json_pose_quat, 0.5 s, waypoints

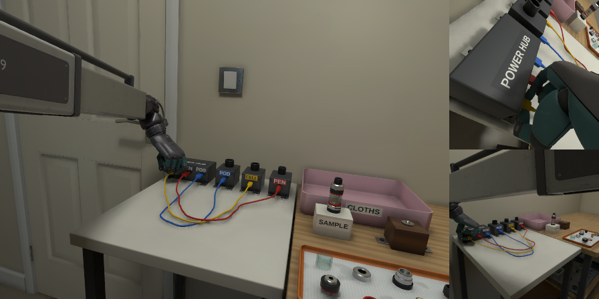R 813 22 19, 3 10 -99, -22 -97 -10, 0, tips 14 34 105, 19 62 103, 7 32 70, -8 28 64, -18 31 56. Base. Camera 35 -300 302, 96 18 -22, 20 -98 6
{"arm": {"position": [0.813, 0.022, 0.019], "rotation": [0.050, -0.992, 0.112, -0.012], "gripper": 0.000, "thumb": [0.014, 0.034, 0.105], "index": [0.019, 0.062, 0.103], "middle": [0.007, 0.032, 0.070], "ring": [-0.008, 0.028, 0.064], "little": [-0.018, 0.031, 0.056]}, "base": [0.000, 0.000, 0.000]}

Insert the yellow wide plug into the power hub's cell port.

{"arm": {"position": [0.800, 0.023, 0.039], "rotation": [0.051, -0.992, 0.113, -0.010], "gripper": 0.013, "thumb": [0.016, 0.025, 0.104], "index": [0.017, 0.071, 0.105], "middle": [0.007, 0.034, 0.081], "ring": [-0.008, 0.028, 0.071], "little": [-0.017, 0.031, 0.066]}, "base": [-0.001, 0.000, 0.000]}
